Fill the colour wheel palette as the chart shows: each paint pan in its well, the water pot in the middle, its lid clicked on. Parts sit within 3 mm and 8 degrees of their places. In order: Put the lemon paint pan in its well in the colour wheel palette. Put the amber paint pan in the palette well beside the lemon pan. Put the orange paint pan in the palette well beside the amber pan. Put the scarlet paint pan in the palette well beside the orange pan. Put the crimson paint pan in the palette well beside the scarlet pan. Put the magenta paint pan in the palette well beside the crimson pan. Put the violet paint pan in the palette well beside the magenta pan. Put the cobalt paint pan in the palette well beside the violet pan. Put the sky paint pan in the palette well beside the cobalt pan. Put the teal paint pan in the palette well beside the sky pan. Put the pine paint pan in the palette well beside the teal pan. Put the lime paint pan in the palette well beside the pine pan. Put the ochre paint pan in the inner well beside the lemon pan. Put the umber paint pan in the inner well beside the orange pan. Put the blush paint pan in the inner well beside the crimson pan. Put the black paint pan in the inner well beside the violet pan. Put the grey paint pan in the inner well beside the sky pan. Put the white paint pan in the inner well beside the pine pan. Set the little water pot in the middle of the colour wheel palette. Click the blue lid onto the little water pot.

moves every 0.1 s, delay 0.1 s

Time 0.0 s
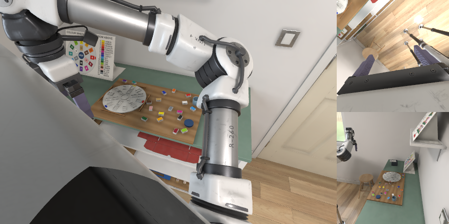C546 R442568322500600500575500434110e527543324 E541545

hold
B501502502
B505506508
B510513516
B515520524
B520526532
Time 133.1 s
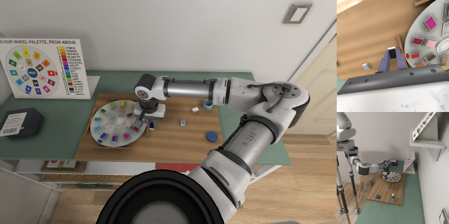C553 R478650343500600500401500513018e562573311 E493553

R444500501500497500500e455505535
R444500501500497501500e453503532
R447502501500497501500
R452507501500496501500
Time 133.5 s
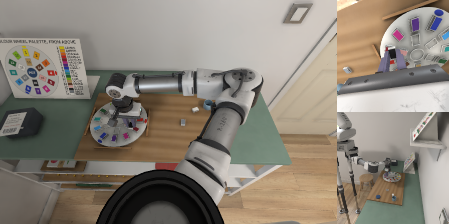C553 R456650344500600500400500509018e544576326 E493553

R464511501501497500500
R477513500501497500500
R489511500
hold
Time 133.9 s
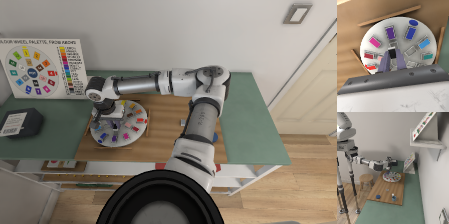C553 R440654344500600500400500504018e529580333 E493553

R500502500
hold
hold
R500505500
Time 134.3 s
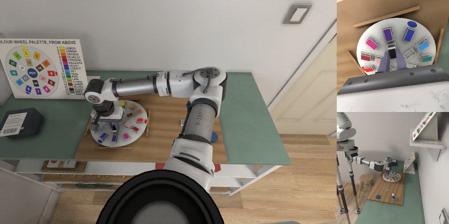C553 R439656344500600500400500504018e528581333 E493553

R500510500
R500512500e500504500
R500509500e500502500
R501507500e500501500
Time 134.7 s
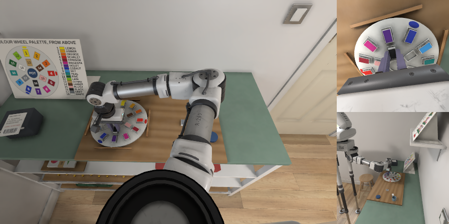C553 R439659344500600500400500504018e528582333 E493553

R501506500
hold
hold
R500502500500500500515
hold
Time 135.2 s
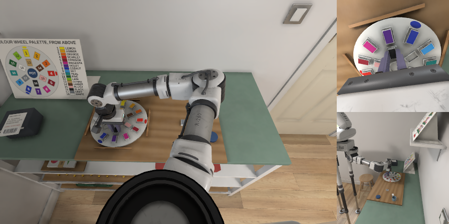C553 R439661344500600500400500504018e528583333 E493553

hold
hold
hold
hold
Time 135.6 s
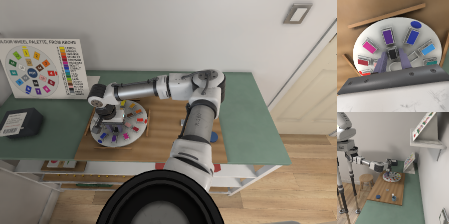C553 R440661344500600500400500504033e528583333 E493553

R500498500
R501492501
R503486501
R515481502
R530481504
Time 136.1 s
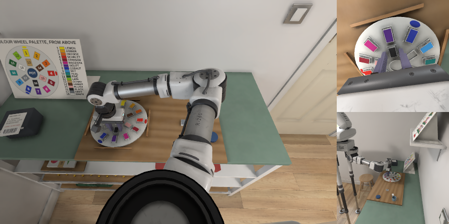C553 R440658344500600500400500504033e529582333 E493553

R545486507500501500500e541488481
R553493508500502500500e545489476
R557498509e546492472
R558500509499502500500e543494469
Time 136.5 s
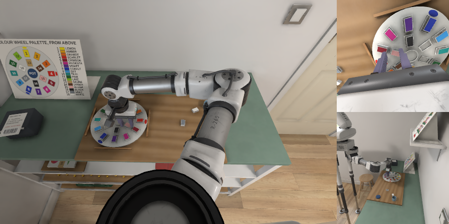C553 R456653346500600500400500505033e543577326 E493553

R558500509e541493467
R558500508500502500500
R557500508
R557499509500502499500
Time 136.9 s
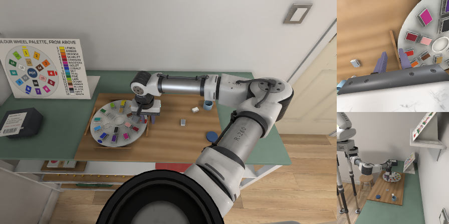C553 R480652350499600500400499507033e561574312 E493553

R557500510500502499500e527494466
R556502509500502499500e524493467
R552506508500502500500e518498472
R544511507500502500500e514504477
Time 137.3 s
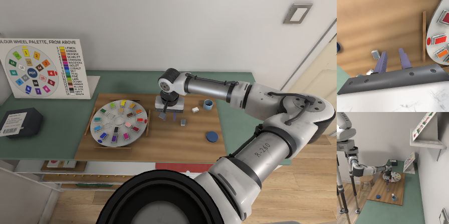C553 R503652353500600500400500510033e572573298 E493553

R529515505e509507485
R516515503
R506509501500501499500
R502504500
